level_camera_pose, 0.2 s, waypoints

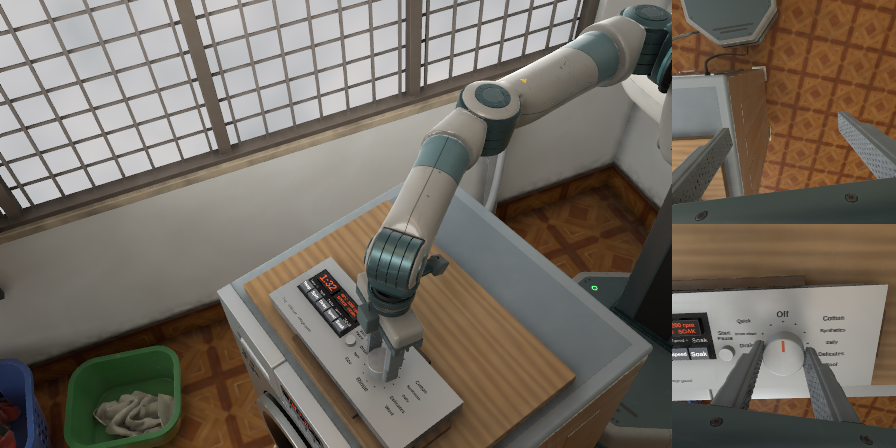R 0 959 517, -10 99 -4, 41 0 -91, 48. L 524 782 418, 0 100 0, 65 0 -76, 128. Camera 1049, -6 76 65, 100 8 0
R500740379490599496541500409048 L631695354500600500565500424128

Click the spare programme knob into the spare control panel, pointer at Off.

R500741379490599496541500409038 L631695355500600500565500424128
